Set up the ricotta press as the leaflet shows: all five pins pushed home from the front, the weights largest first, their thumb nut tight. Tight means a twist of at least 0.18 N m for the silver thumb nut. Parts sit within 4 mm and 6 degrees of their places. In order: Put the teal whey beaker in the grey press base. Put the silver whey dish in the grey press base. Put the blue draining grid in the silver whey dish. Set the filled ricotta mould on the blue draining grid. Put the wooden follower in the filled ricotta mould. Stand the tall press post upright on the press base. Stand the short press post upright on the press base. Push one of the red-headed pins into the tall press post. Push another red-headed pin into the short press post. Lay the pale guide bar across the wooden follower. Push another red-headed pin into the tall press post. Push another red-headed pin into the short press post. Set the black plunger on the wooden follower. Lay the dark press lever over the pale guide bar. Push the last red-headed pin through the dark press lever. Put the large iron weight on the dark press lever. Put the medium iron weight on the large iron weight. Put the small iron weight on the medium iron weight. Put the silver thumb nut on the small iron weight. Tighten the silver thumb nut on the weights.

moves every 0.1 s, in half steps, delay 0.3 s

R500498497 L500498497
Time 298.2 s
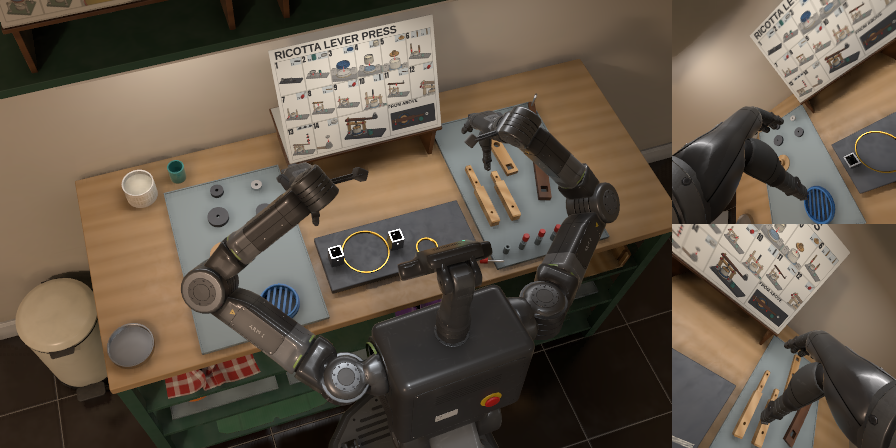C560 R586869519500600500466500594096t515488623i521606624m504606625r487607622l472604602e651872481 L485849469500600500534500406096t515512623i521394624m504394625r487393622l472396602e437846414

hold
R496500495500500503500
R492502493496498505500
R487506490493498510500
R481508484489498516500e508506494
R476512481487498520500e511508492
R472514476483498525500e514510489
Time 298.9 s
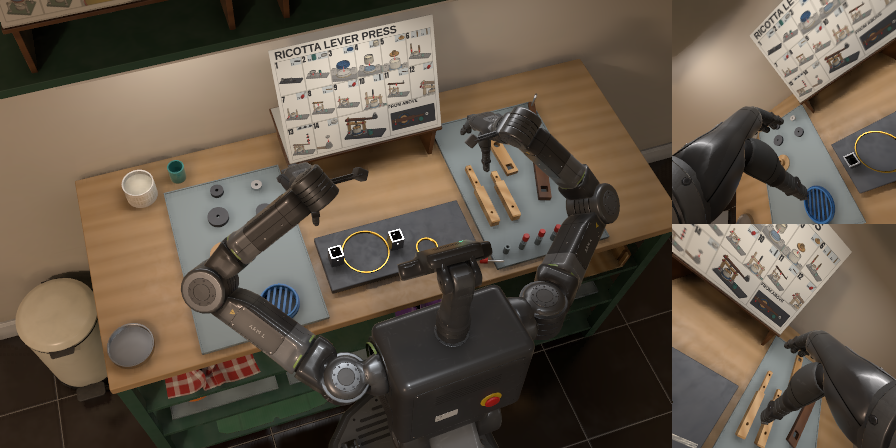C560 R585869519498600499465501594096t515488623i521606624m504606625r487607622l472604602e651873481 L485849469500600500534500406096t515512623i521394624m504394625r487393622l472396602e437846414

R467514469479498528500e514514489
R463512463474498532500e516516488
R461508457467498537500e519516486
R460502453463500540500e520518483
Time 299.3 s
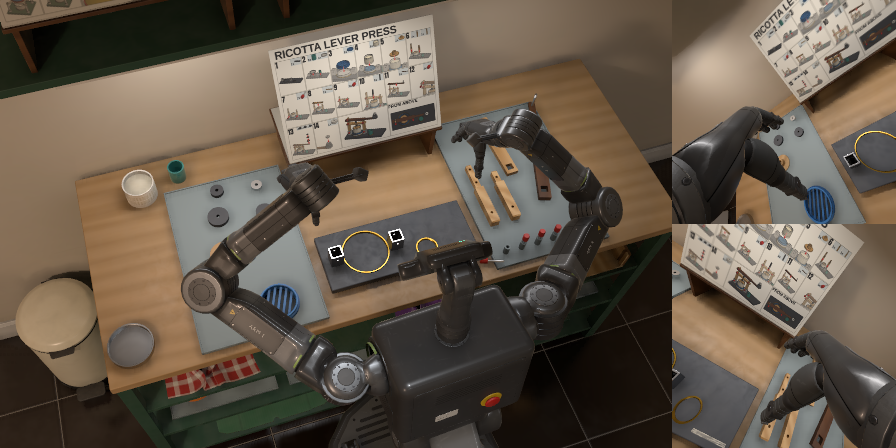C560 R579872514483598488463505593096t515488623i521606624m504606625r487607622l472604602e653874479 L485849469500600500534500406096t515512623i521394624m504394625r487393622l472396602e437846414

R461494447456502545500e523520481
R460486443450506547500e523518478
R463478443443508547500e525518477
R467464442435510551500e525516474
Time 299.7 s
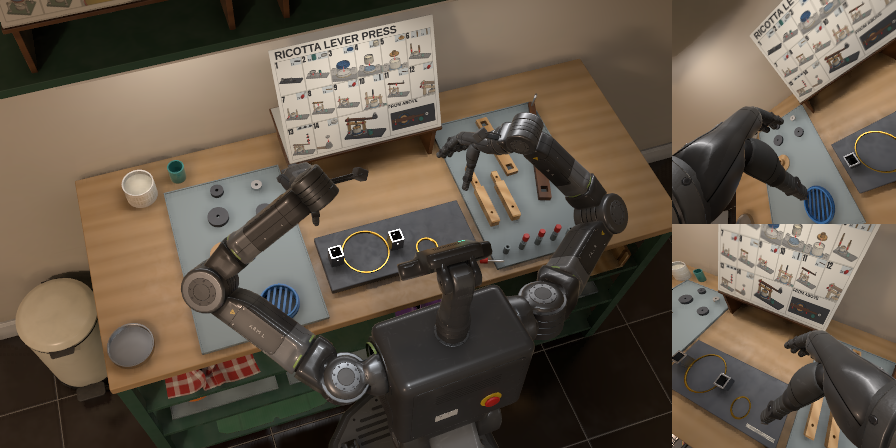C560 R570873505460585466460517590096t515488623i521606624m504606625r487607622l472604602e656877477 L485849469500600500534500406096t515512623i521394624m504394625r487393622l472396602e437846414

R472454446428510551500e527518473
R481442454420512550500e529514471
R488432467411516548500e529512469
R497426482406518548500e531510467
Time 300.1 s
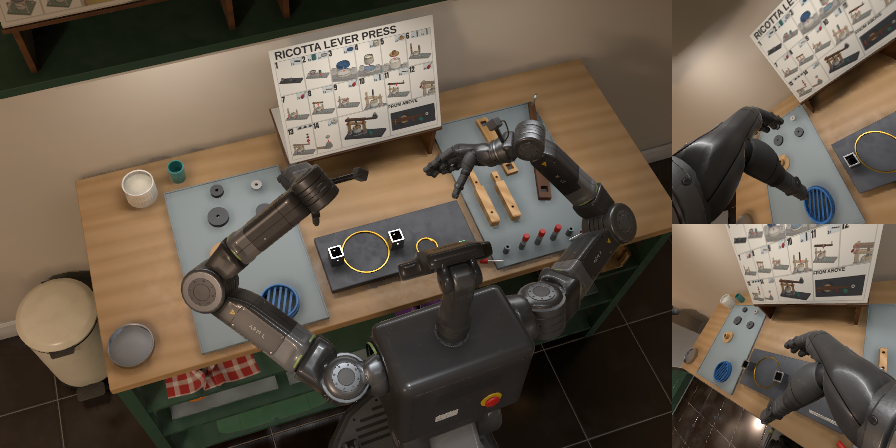C560 R563868494437553444456536583096t515488623i521606624m504606625r487607622l472604602e661881472 L485849469500600500534500406096t515512623i521394624m504394625r487393622l472396602e437846414

R506422498400518547500e529506466
R515424516393516544500e528504467
R523424538389516545500e526502468
R526430555391516548500e523500473
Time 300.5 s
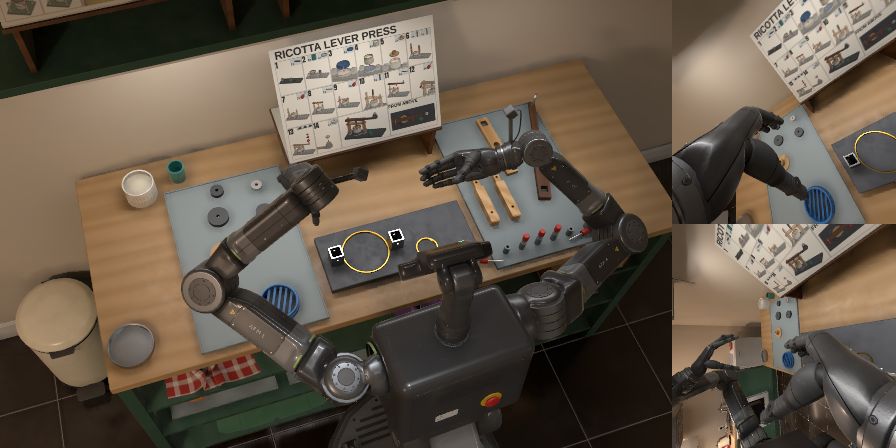C560 R560851487422483440445565553096t515488623i521606624m504606625r487607622l472604602e667883466 L485849469500600500534500406096t515512623i521394624m504394625r487393622l472396602e437846414

R530430570397518552500e514502482
R530432580408520554500e502504493
R529436586419522552500e494506505
R523450585430524547500e485506516
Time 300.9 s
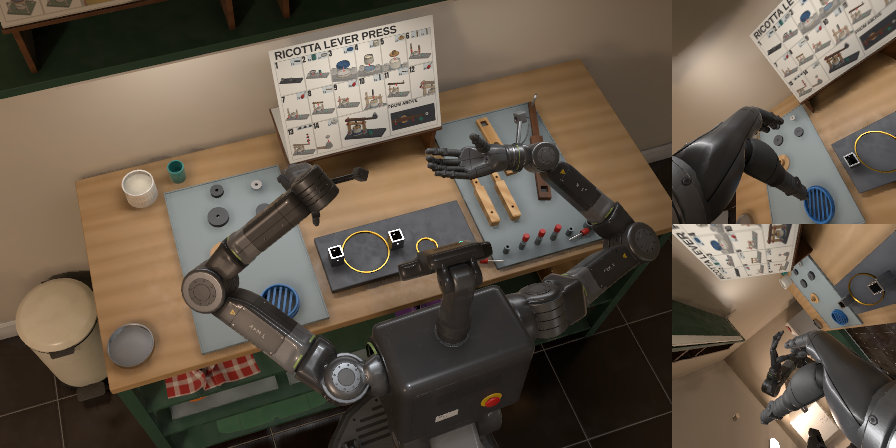C560 R565834498432428485427568507096t515488623i521606624m504606625r487607622l472604602e673883460 L485849469500600500534500406096t515512623i521394624m504394625r487393622l472396602e437846414

R515472581433526537500e481506524
R509494576431524528500e479506526
R504520569428520521500
R502546566419516515500
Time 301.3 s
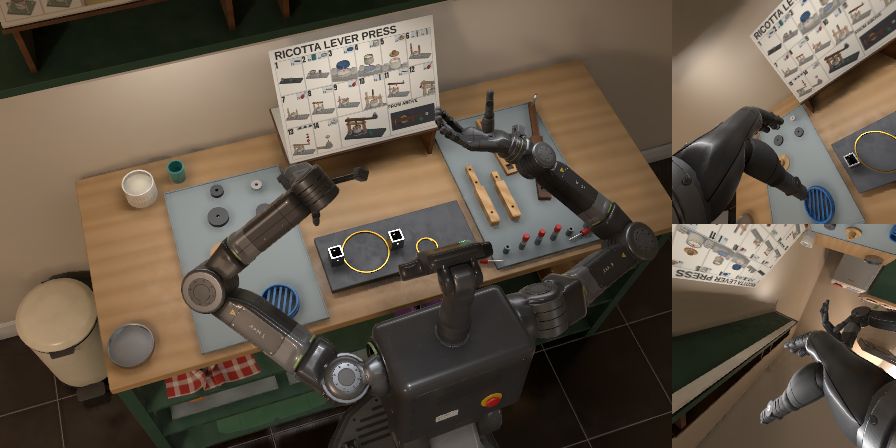C560 R571822517462416538408537490096t515488623i521606624m504606625r487607622l472604602e672884460 L485849469500600500534500406096t515512623i521394624m504394625r487393622l472396602e437846414

R507572562409514515500e488492517
R520596557396512520500
R534612549387514529500
R548612534388520534500e509482496
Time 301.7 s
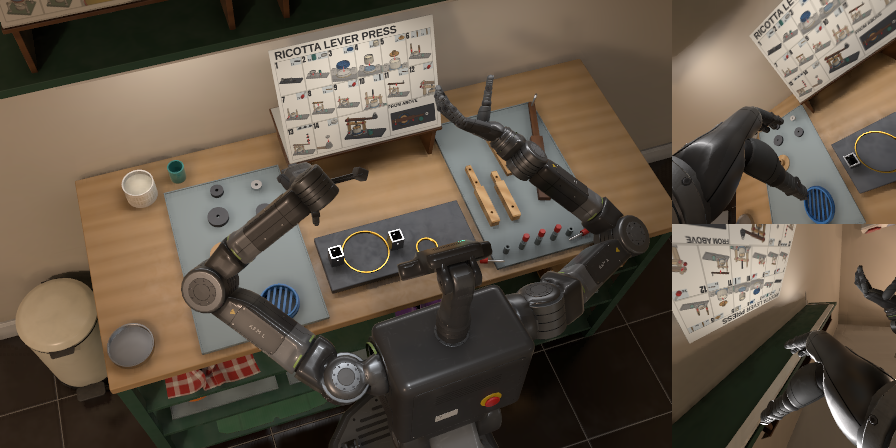C560 R573830534480445581402518488096t515488623i521606624m504606625r487607622l472604602e668884464 L485849469500600500534500406096t515512623i521394624m504394625r487393622l472396602e437846414

R550604517395526536500e512478493
R551592502405530536500e513478490
R547582490413532534500e510484490
R544574479419534532500e508488491
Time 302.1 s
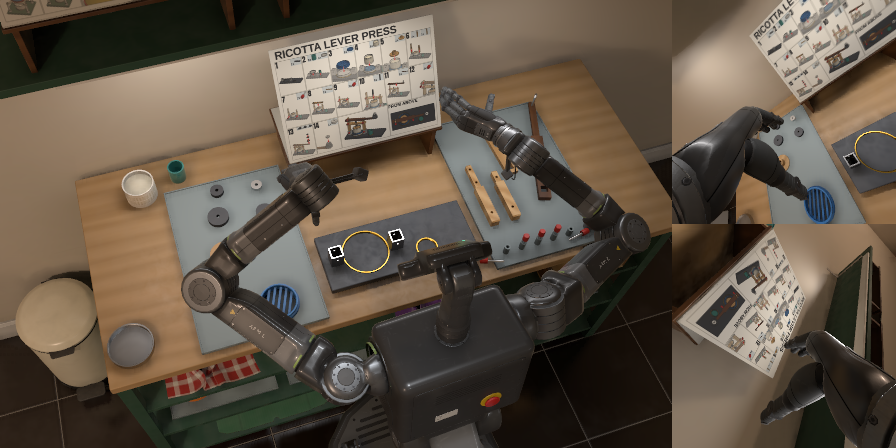C560 R581855544495515599401491496096t515488623i521606624m504606625r487607622l472604602e668882465 L485849469500600500534500406096t515512623i521394624m504394625r487393622l472396602e437846414

R543566473425536530500e510488493
R539558469430538527500e508490494
R535546467437536522500e506490495
R531534465444534519500
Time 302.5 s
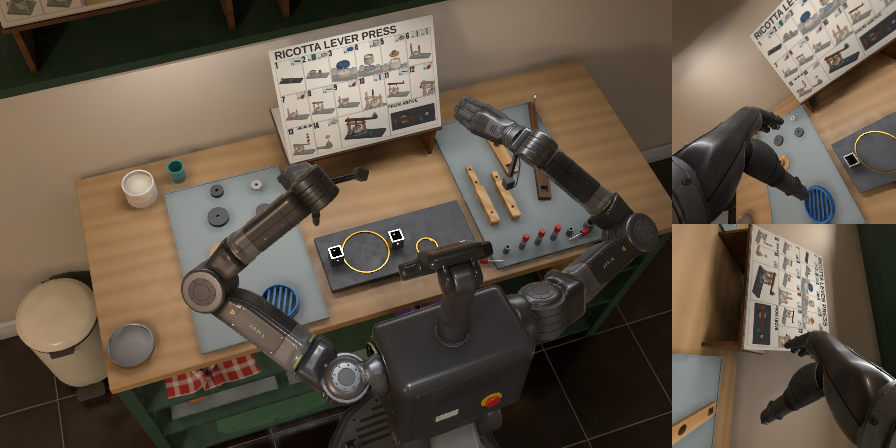C560 R590872542504564577406475525096t515488623i521606624m504606625r487607622l472604602e671878463 L485849469500600500534500406096t515512623i521394624m504394625r487393622l472396602e437846414

R529532461450532517500
R524526465456530515500
R522520469461528511500
R517514472467524509500
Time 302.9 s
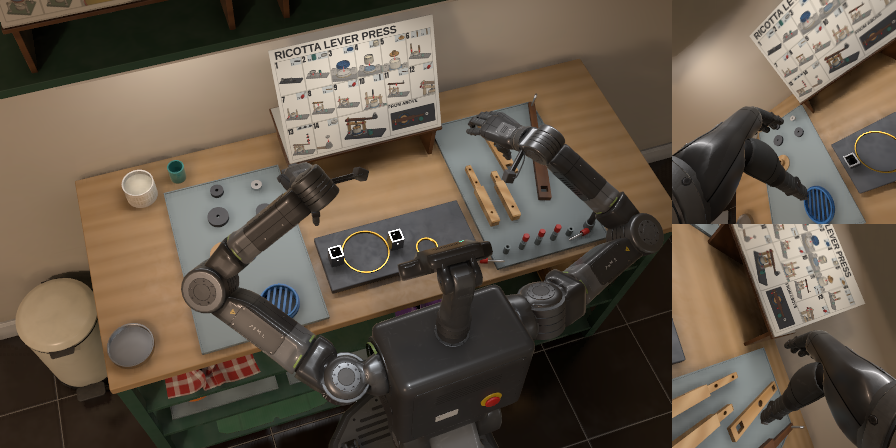C560 R598884534506591540421480558096t515488623i521606624m504606625r487607622l472604602e673876461 L485849469500600500534500406096t515512623i521394624m504394625r487393622l472396602e437846414

R514510475475518506500
R510506480479514506500
R508504484484512502500
R504502489491508502500
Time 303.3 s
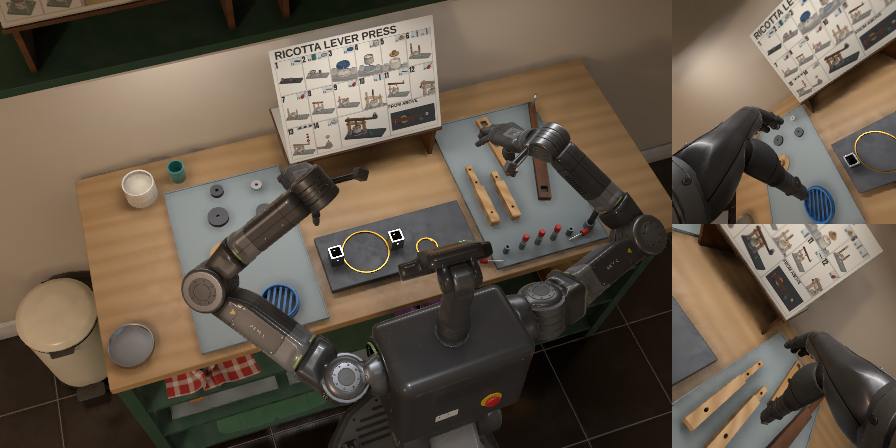C560 R603889526501599510437493577096t515488623i521606624m504606625r487607622l472604602e674875460 L485849469500600500534500406096t515512623i521394624m504394625r487393622l472396602e437846414

R501500494496504501500
hold
hold
hold
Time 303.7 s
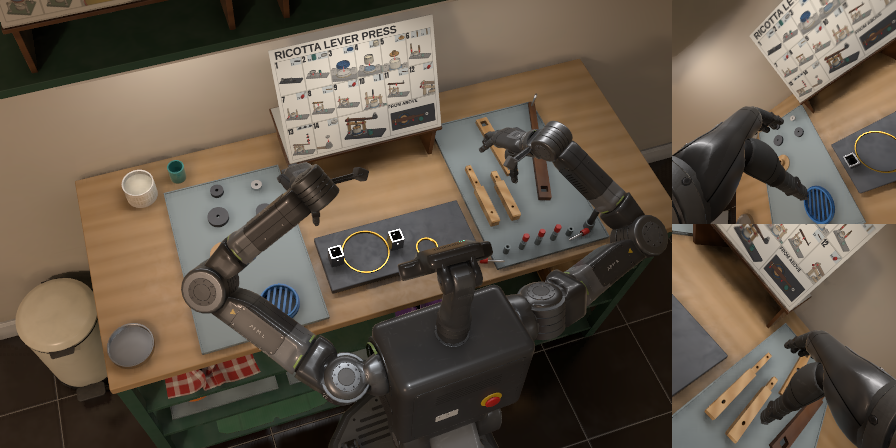C560 R604891524500600500443500582096t515488623i521606624m504606625r487607622l472604602e674875460 L485849469500600500534500406096t515512623i521394624m504394625r487393622l472396602e437846414

hold
R499496496
R498494494
hold
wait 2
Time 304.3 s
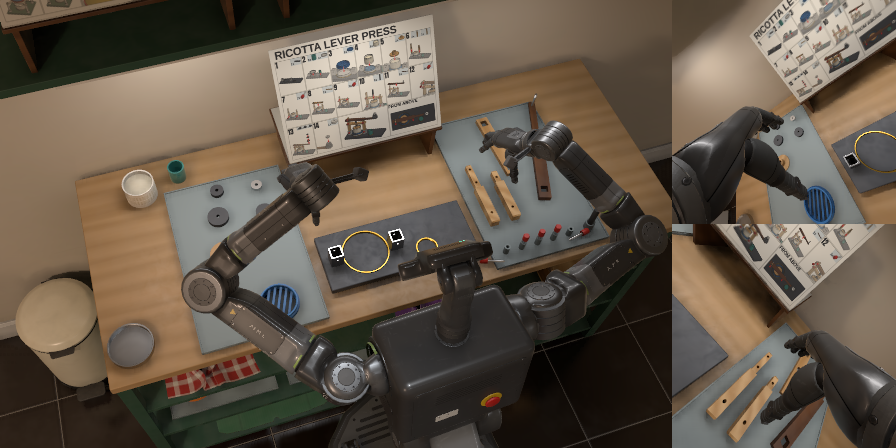C560 R604891523500600500443500582096t515488623i521606624m504606625r487607622l472604602e674875460 L485849469500600500534500406096t515512623i521394624m504394625r487393622l472396602e437846414

B500501500
B500510500
B501524500
B502539500
B502550501
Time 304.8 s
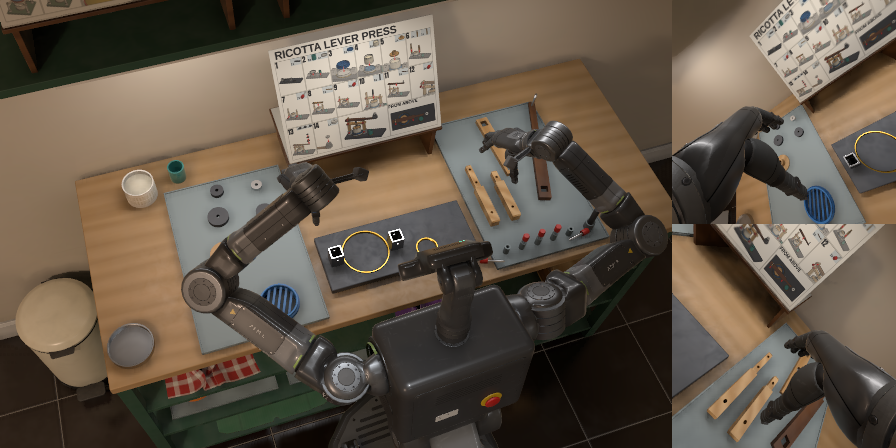C560 R604890523500600500443500582096t515488623i521606624m504606625r487607622l472604602e674875460 L485849469500600500534500406096t515512623i521394624m504394625r487393622l472396602e437846414

B502557501
B502557500
B502552500
R508500501 B502542500
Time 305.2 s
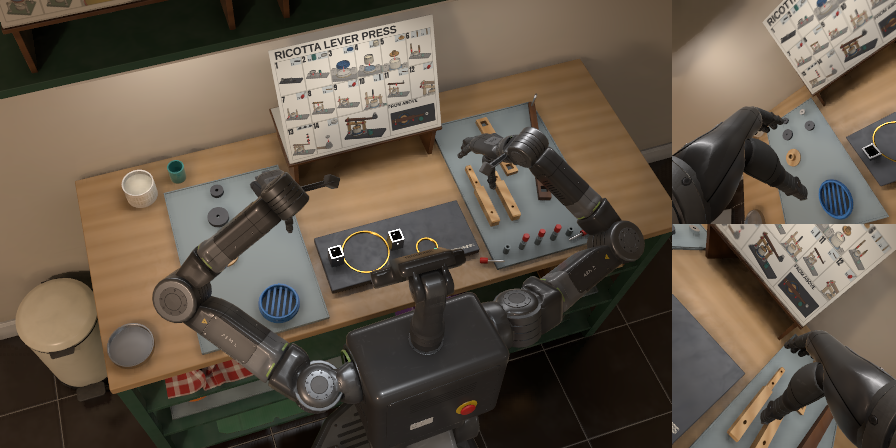C560 R586890518500600500443500582096t515488623i521606624m504606625r487607622l472604602e659875456 L467849463500600500535500406096t515512623i521394624m504394625r487393622l472396602e422847409

B501529500
B500513500
hold
hold
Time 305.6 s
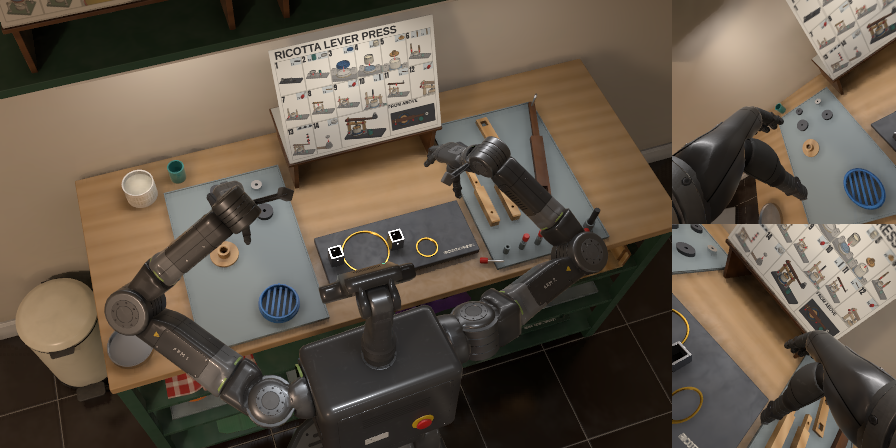C560 R566890511500600500443500582096t515488623i521606624m504606625r487607622l472604602e639875449 L447849457501600500534500406096t515512623i521394624m504394625r487393622l472396602e402846403

hold
hold
hold
hold
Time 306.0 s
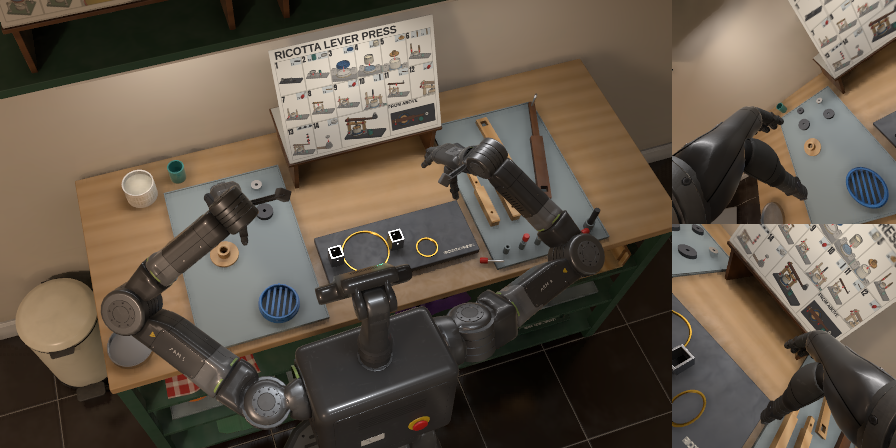C560 R566890511500600500443500582096t515488623i521606624m504606625r487607622l472604602e636875447 L447849457500600500534500406096t515512623i521394624m504394625r487393622l472396602e399846402

hold
hold
R499504498e496510505 L499504498
R497520500e493534510 L496520501e496520505
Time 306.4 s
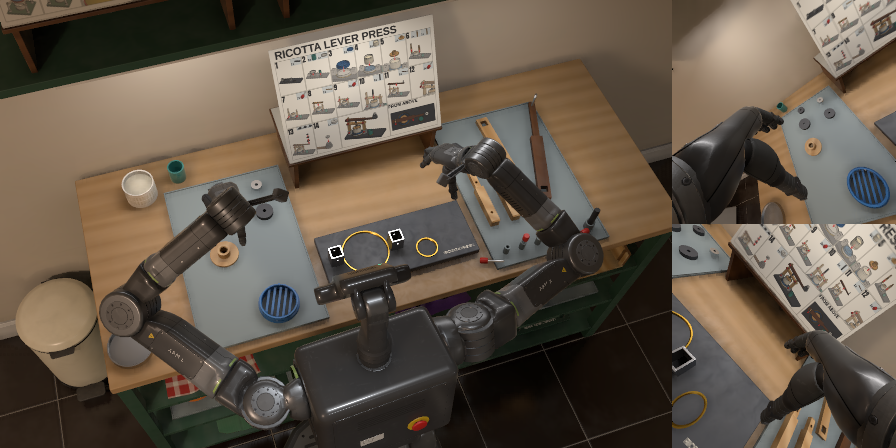C560 R565890511500600500443500582096t515488623i521606624m504606625r487607622l472604602e635875448 L446849456500600500535500406096t515512623i521394624m504394625r487393622l472396602e398846402

R497538500499500498500e491560514 L497538502499500498500e493534508
R497546500e491570514 L497548502e492540509
R499542498e494566512 L499542498e490536507
R501526494e495556514 L500526493e495526506
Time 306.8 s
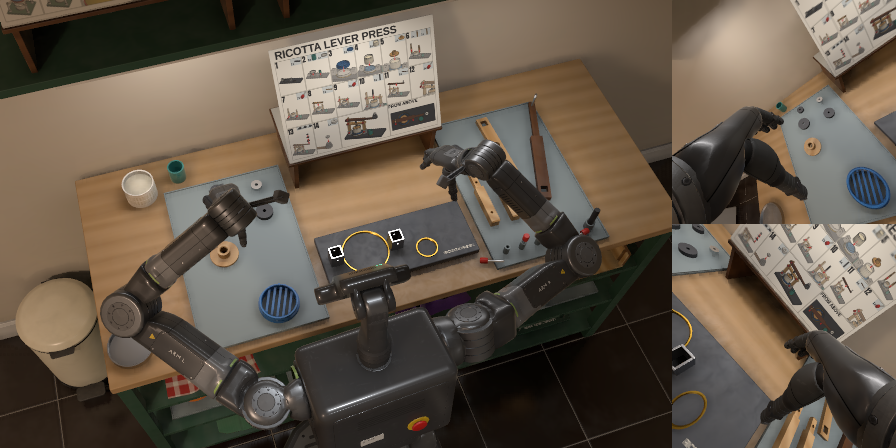C560 R565892511500600500443500582096t515488623i521606624m504606625r487607622l472604602e635877448 L446851457500600500534500406096t515512623i521394624m504394625r487393622l472396602e398848402

R502504493501500502500e494536512 L502506489501500502500
hold
L501494494
L499500496
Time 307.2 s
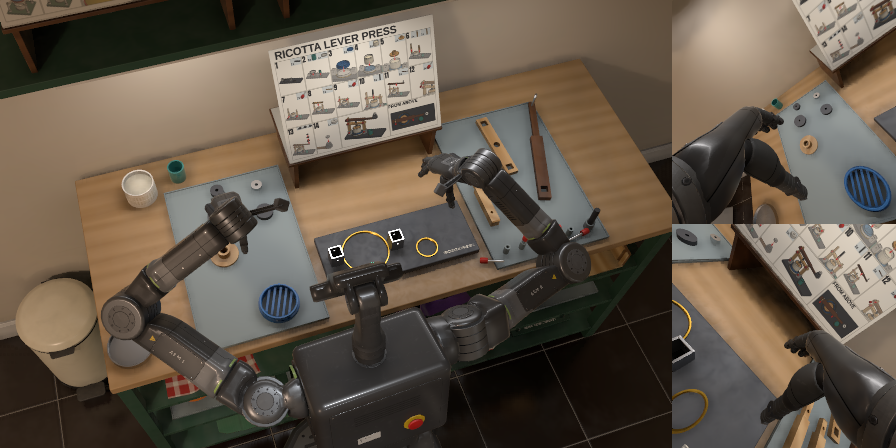C560 R565901511500600499443501582096t515488623i521606624m504606625r487607622l472604602e634890451 L446860457501600499534499406096t515512623i521394624m504394625r487393622l472396602e396855403

hold
hold
L499484498e498484491
Re498500501 L499466498e504464482
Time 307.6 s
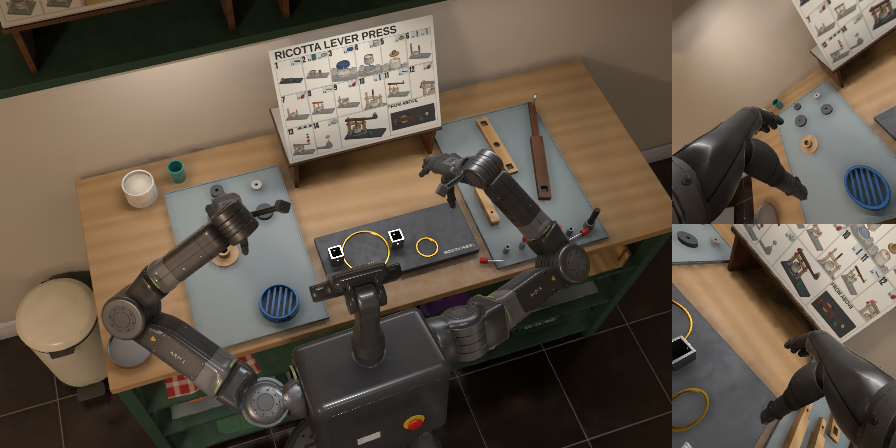C560 R566900511500600500443500582096t515488623i521606624m504606625r487607622l472604602e634892451 L446859456500600500534500406096t515512623i521394624m504394625r487393622l472396602e397855404

L499444496e509444476
L498438497e513440473
L499438498e515440474
L500454497e512454476
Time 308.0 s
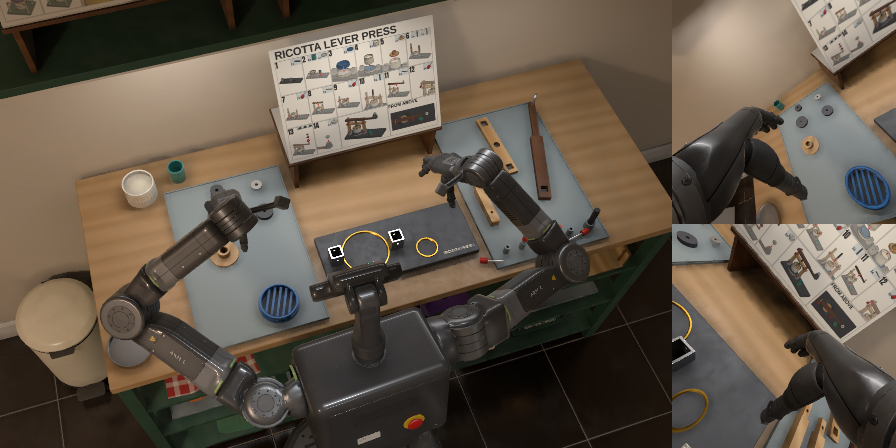C560 R566900511500600500443500582096t515488623i521606624m504606625r487607622l472604602e634891451 L446855456500600499534499406096t515512623i521394624m504394625r487393622l472396602e397851402

L500476497
hold
hold
hold
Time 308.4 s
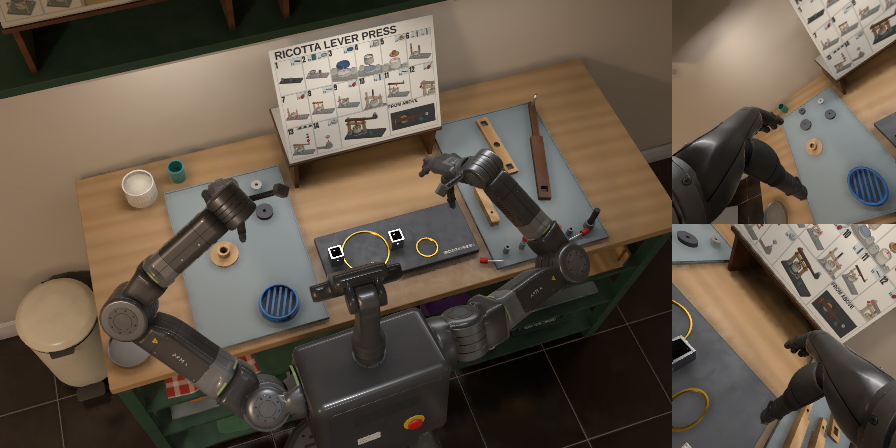C560 R566900511500600500443500582096t515488623i521606624m504606625r487607622l472604602e634892451 L446845456500600499534499406096t515512623i521394624m504394625r487393622l472396602e400840397

hold
hold
L498498497
L496498495
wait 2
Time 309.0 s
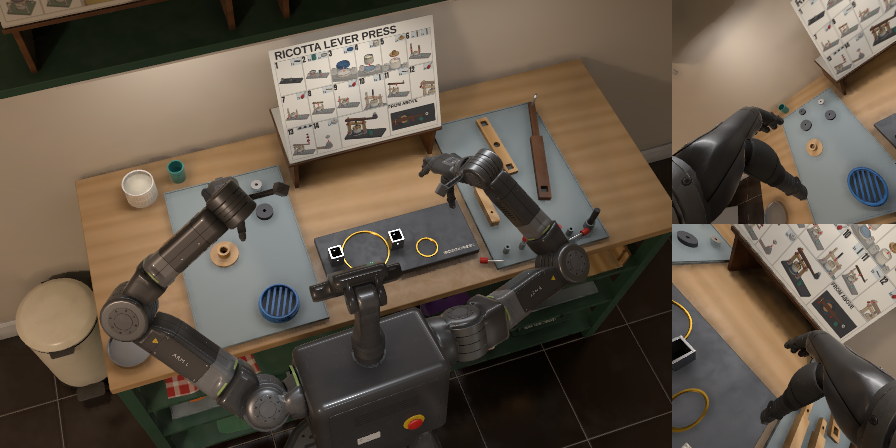C560 R565900511500600500443500582096t515488623i521606624m504606625r487607622l472604602e633892451 L446844456500600499534499406096t515512623i521394624m504394625r487393622l472396602e400839397

L499496496
hold
hold
hold
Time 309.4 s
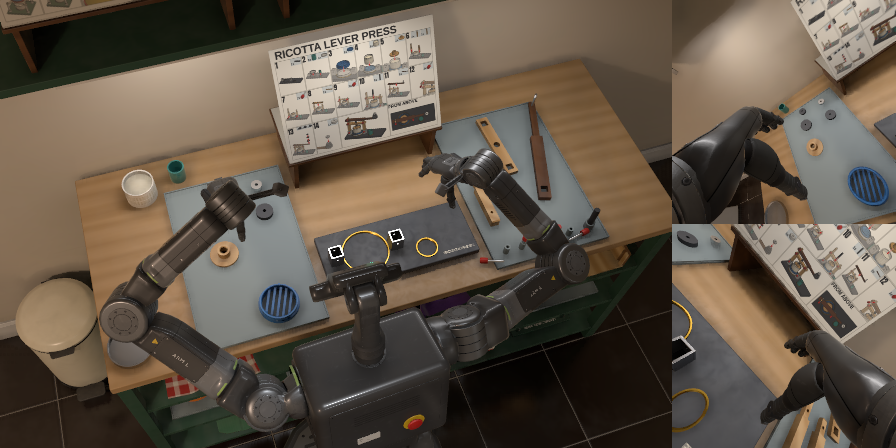C560 R565900511500600500443500582096t515488623i521606624m504606625r487607622l472604602e633892451 L446844456500600499534499406096t515512623i521394624m504394625r487393622l472396602e400840396

Li501500500r500508501l500501501
Li502500500m501500500r500538496l502520507
Lm502500500r502562471l505552498
Li502500500r502552451l507562471
Lr503524452l505539452
Ll502512465
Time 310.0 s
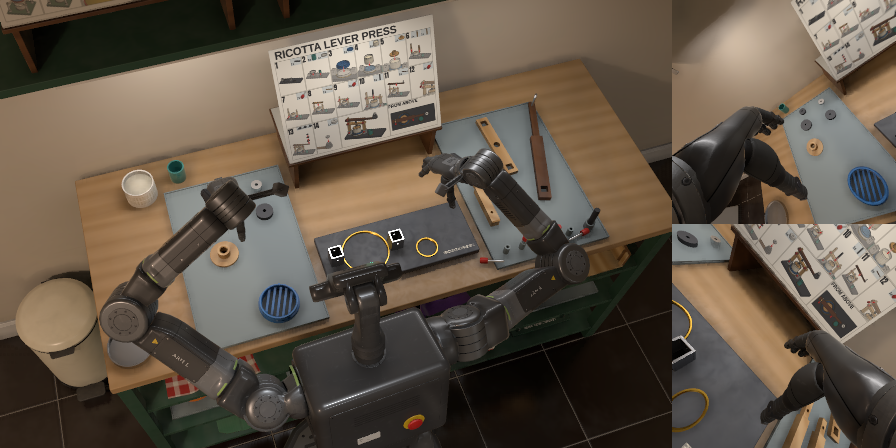C560 R565900511500600500443500582096t515488623i521606624m504606625r487607622l472604602e633892451 L446844456500600499534499406096t515512623i522395624m504394625r487408623l472402605e400839396

Ll500499484
hold
R498490497 L495504504501502502500t500495501i500509501m500506500r500500499l500499497
R498476497 L488510514501502504500t500489501i500514501m500511500e497496490
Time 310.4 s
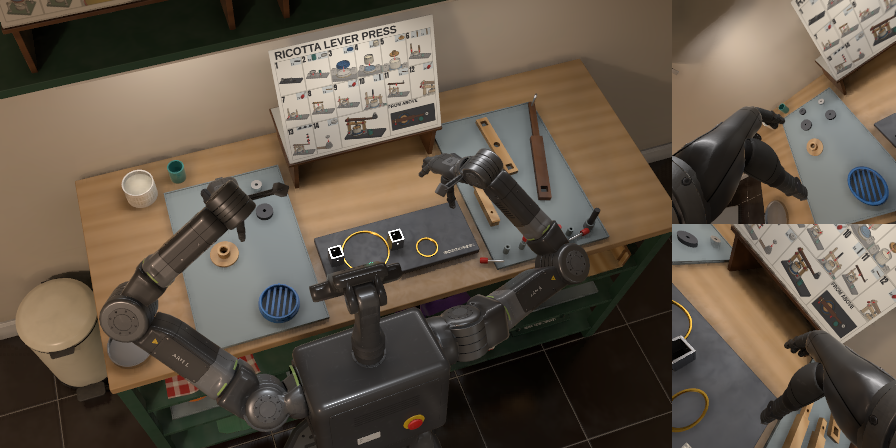C560 R565900511500600500443500582096t515488623i521606624m504606625r487607622l472604602e633892451 L446844456500600499534499406096t515512623i524395624m506394625r490460568l479462565e400839396

R499456498 L478524531499506508500t500489501i500513500m500512500e498490484
R499436498 L467536549500508513500t500487500i500510500m500512500e496496488
R499432498 L457548567499512518500t500495500i500505500m500505500e496512508
R499446498 L452554576500514520500t500494500i500503500m500505500e498524524
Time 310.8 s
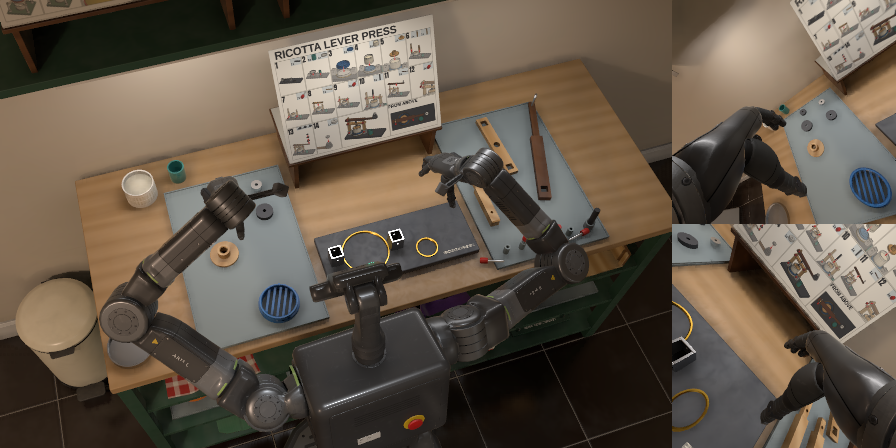C560 R565899511500600499443500582096t515488623i521606624m504606625r487607622l472604602e633892452 L445845458499600500534500406090t515507624i524404626m506400625r490460566l478461560e400839396

R499466498 L452558580499514523500t500495500i500502500m500502500e500528530
L451558579499514523500t500485500i499507500m500507499r500500498l501500498e500530530
L453556577499514523500t500498500i500501500m500501500r499500500l501500500
R499496496 L452556576501514522500t500503500i500498500m501500500r500500501
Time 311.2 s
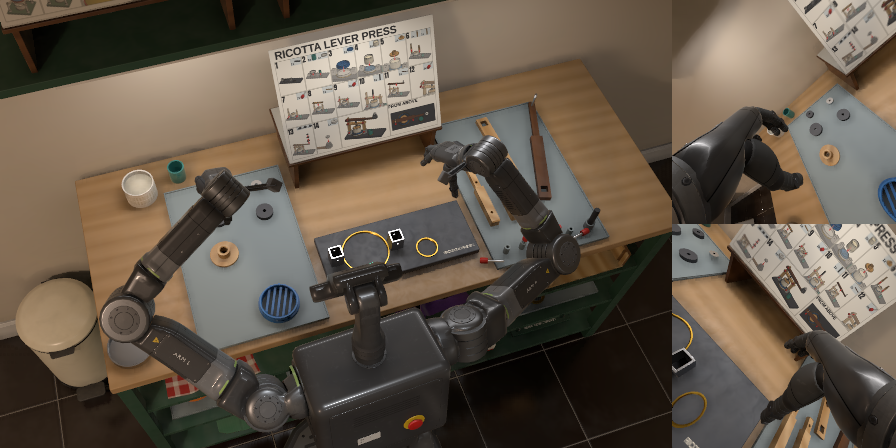C560 R565888511499600500443500582096t515488623i521606624m504606625r487607622l472604602e628890458 L438852468489599499528502404070t515496624i524413625m506410625r490460566l478461560e399841397

L453556577501516524500r500500501
L453556577499516523500
L451556579499514523500
L451558579501514522500
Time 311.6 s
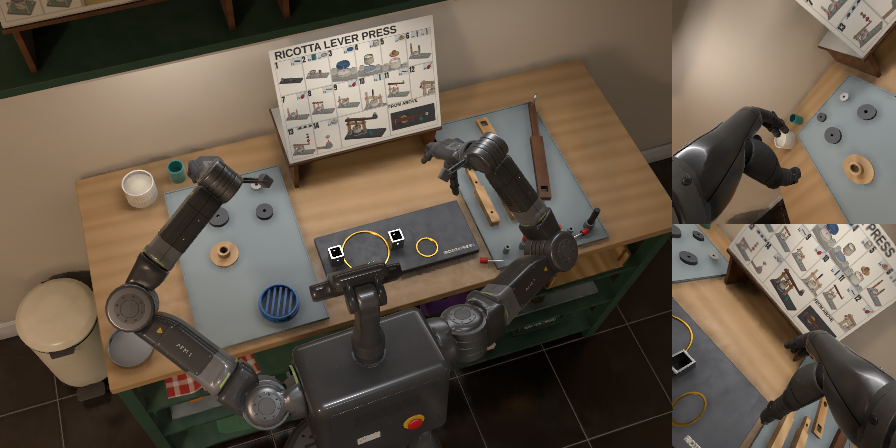C560 R565885511500600499443500582096t515488623i521606624m504606625r487607622l472604602e627889459 L427866487472596499516504401060t515490624i524416625m506414625r490460566l479461560e399847403

L453558577502516523500
L453558577501516524500
L453556577499514523500
L452556576499514523500e527530540
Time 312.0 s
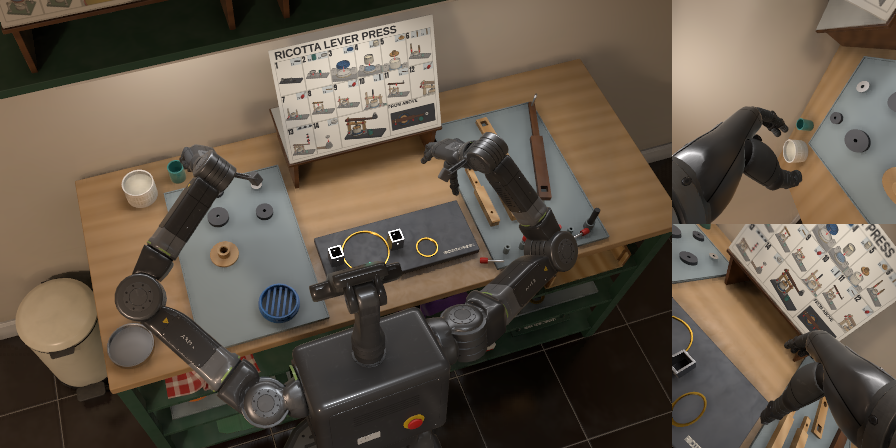C560 R565885511500600500443500582096t515488623i521606624m504606625r487607622l472604602e627889459 L418876501459591501507504400064t515493624i524414625m507413625r490460566l479461560e402853410

L452558576501514522500e531530542
L452558576501514522500
L456558572500514520500
L462558563502512519500
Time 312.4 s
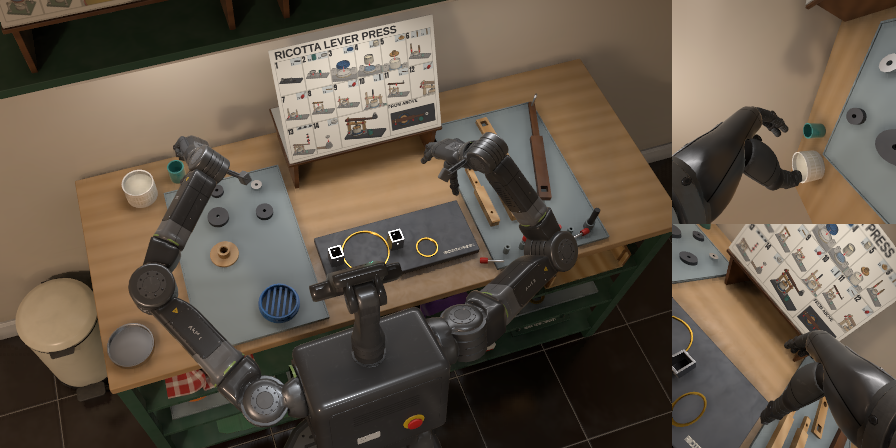C560 R565885511500600500443500582096t515488623i521606624m504606625r487607622l472604602e627889459 L406889519444583505495503400064t515493624i524414625m507413625r490460566l479461560e406859418

L470558547501510514500
L480556530502506509500
L488546514
L495532504
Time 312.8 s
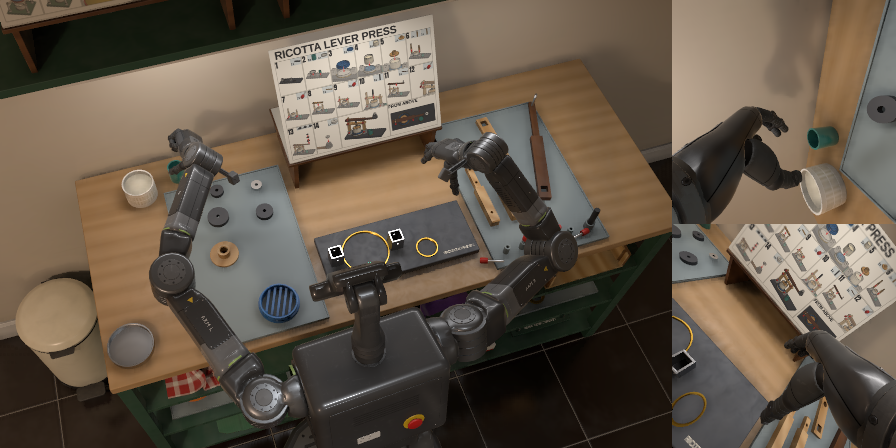C560 R565885511500600500443500582096t515488623i521606624m504606625r487607622l472604602e627889459 L397901534433574510486500401064t515493624i524414625m507413625r490460566l479461560e414867427

L499518498
L500506497501502502500
hold
hold
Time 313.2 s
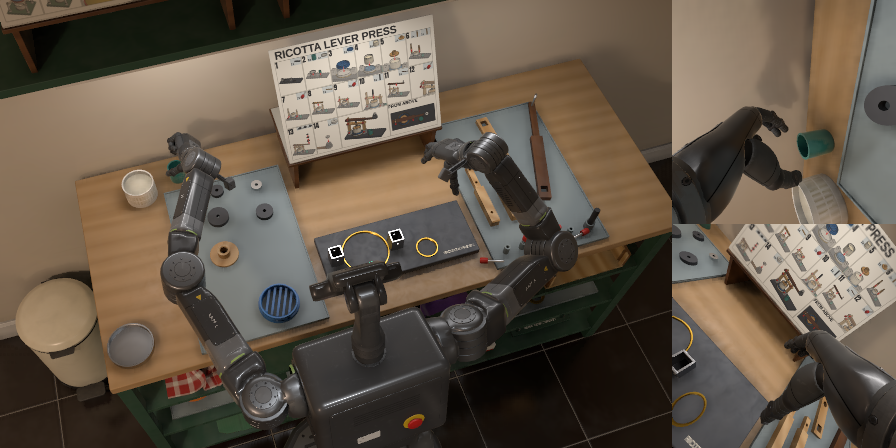C560 R565885511500600500443500582096t515488623i521606624m504606625r487607622l472604602e627889459 L394910538431571512483500401064t515493624i524414625m507413625r490460566l479461560e417873431

L500506497
L500512497
L500520497
L500524497
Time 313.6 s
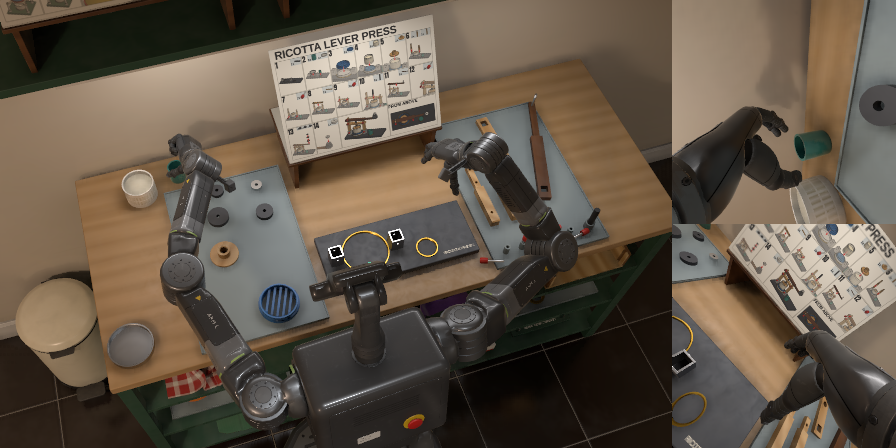C560 R565885511500600500443500582096t515488623i521606624m504606625r487607622l472604602e627889459 L394911538430571513482500402064t515493624i524414625m507413625r490460566l479461560e417873430

L500526497500498500500
L500524497
L499518496e505504504
L498512497
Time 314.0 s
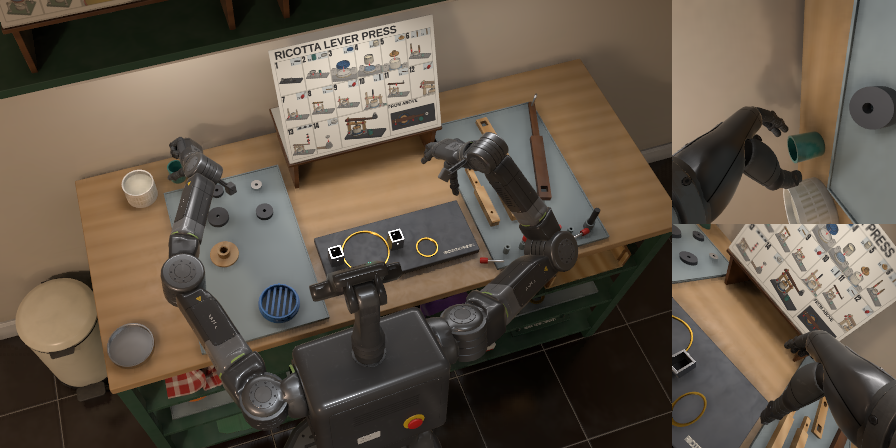C560 R565885511500600499443500582096t515488623i521606624m504606625r487607622l472604602e627889459 L394915538430571513482500402064t515493624i524414625m507413625r490460566l479461560e417875431

hold
hold
L500498497
hold
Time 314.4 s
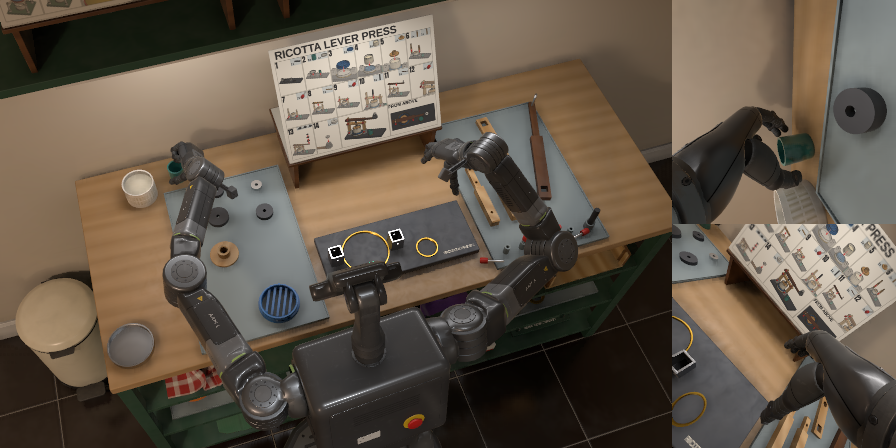C560 R565885511500600500443500582096t515488623i521606624m504606625r487607622l472604602e627889459 L394920538430571512483500401064t515493624i524414625m507413625r490460566l479461560e417877431

hold
Lt500495500i500505500m500505500
hold
Lt500495500i500505500m500505500
Lt500496500i500505500m500505500
Lt500496500i500505500m500505500
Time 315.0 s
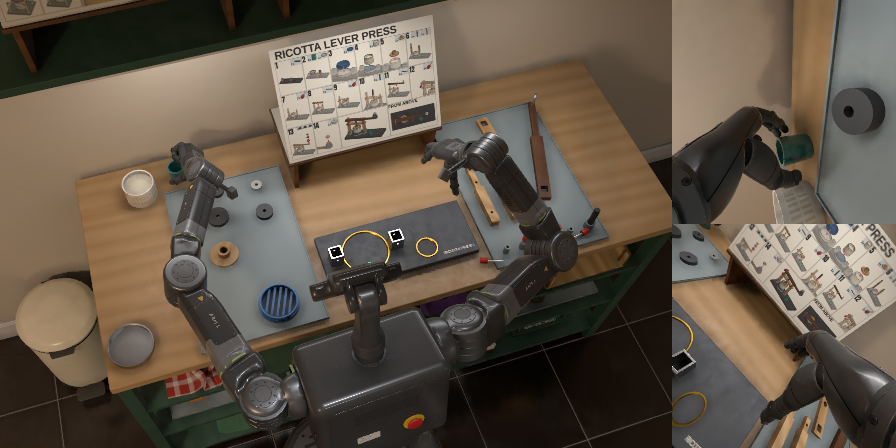C560 R565885511500600499443500582096t515488623i521606624m504606625r487607622l472604602e627889459 L394920538430571512483500401059t515490624i524417625m507416625r490460566l479461560e417877431

Lt500496500i500505500m500505500
Lt500496500i500505500m500505500
Lt500496500i500505500m500505500
Lt500496500i500505500m500505500
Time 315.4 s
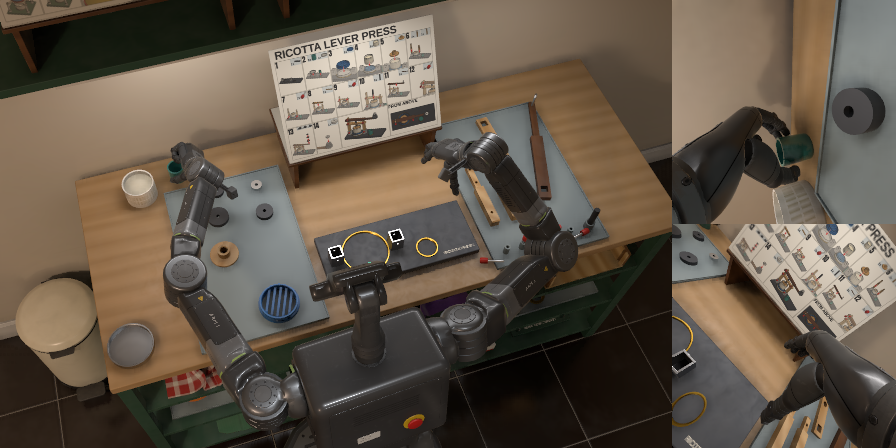C560 R565885511500600499443500582096t515488623i521606624m504606625r487607622l472604602e627889459 L394920538430571512483500401048t515485624i524423625m507422625r490460566l479461560e417877431

Lt500501500i500500499m500505500
Lt500496499i500502499m500501499l500500499
Lt500488498i499505499m499503499r500500498l500500498
Lt501481497i499508499m499506498r500500497l500500497
Li499509499m500507498r500500497
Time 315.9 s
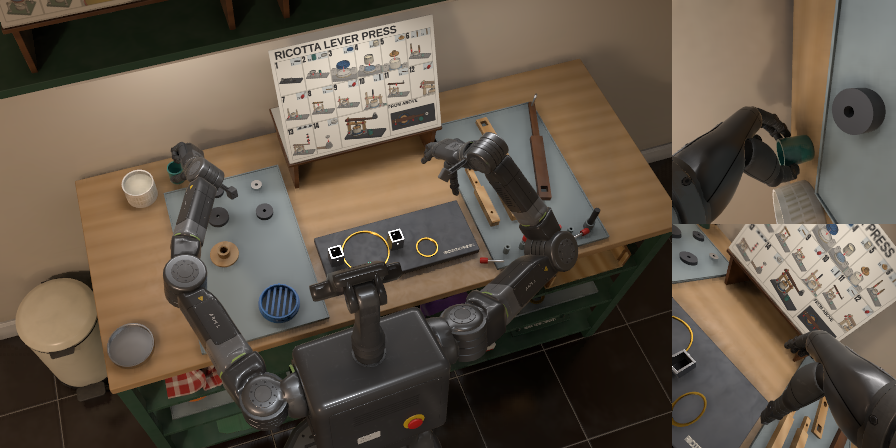C560 R565885511500600499443500582096t515488623i521606624m504606625r487607622l472604602e627889459 L394920538430571512483500401041t515483625i524427625m507428625r490460566l479461560e417877431

L500492497t501483497i499510499m500509498r500500497l501500497
L500482497i499510498m500509497r500500497
L506466495502502499500r500500497l501499498
L516448491502506499500r500500497l500500498
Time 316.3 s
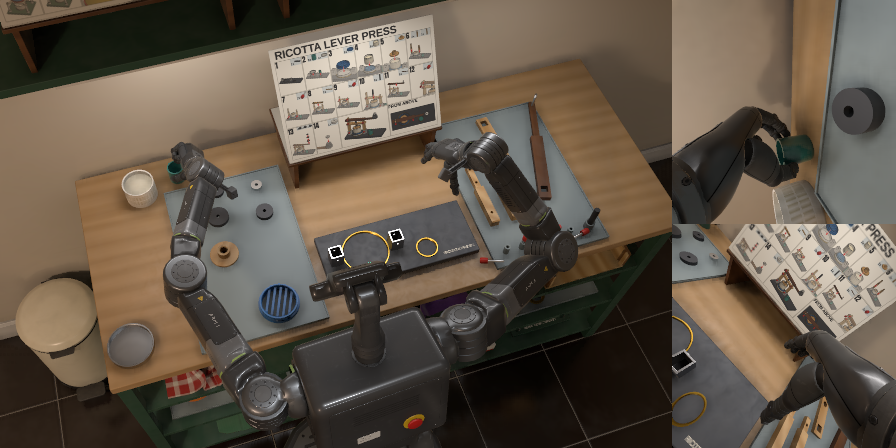C560 R565885511500600500443500582096t515488623i521606624m504606625r487607622l472604602e627889459 L394920538430571512483500401038t515481624i524427625m506427625r490460563l479461557e417877431

L536438481500512500500
L559440471500518500500t501482496m500508498r500499497l500500498
L580452463500524500500
L593460461500530500500e469472468
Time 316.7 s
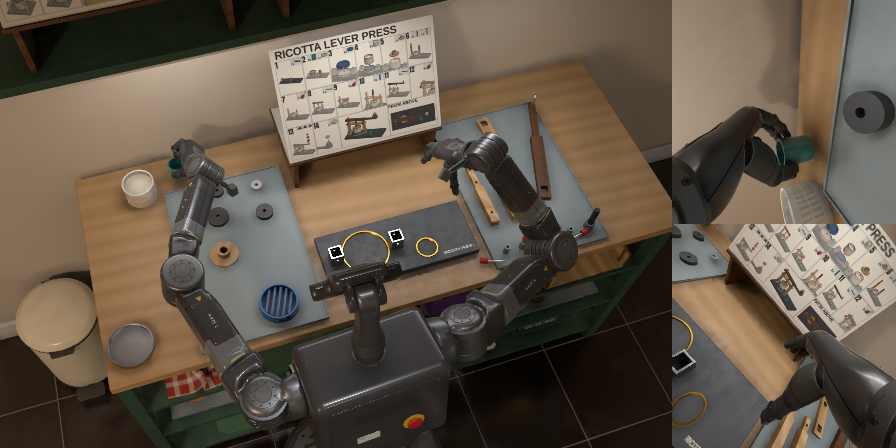C560 R565885511500600499443500582096t515488623i521606624m504606625r487607622l472604602e627889459 L396915538431571513481501402038t515481624i524428625m506428625r490460560l479460554e416874430

L601468458499532498500r499499499l500499499e475474473
L605474457499532498500e482480479
L605478457499534498500e485488484
L607480456500534500500r500498499l500499499e490488487
